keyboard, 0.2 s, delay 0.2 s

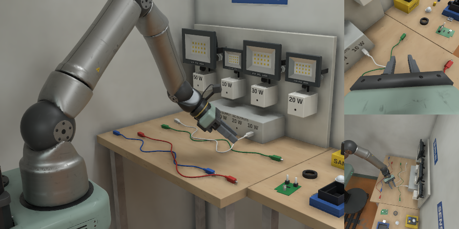R 172 496 1299, 73 68 -6, -10 2 -99, 34. Base. Camera 573, -1 30 95, 100 4 0

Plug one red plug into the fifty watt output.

> a14 f3 s37 e12
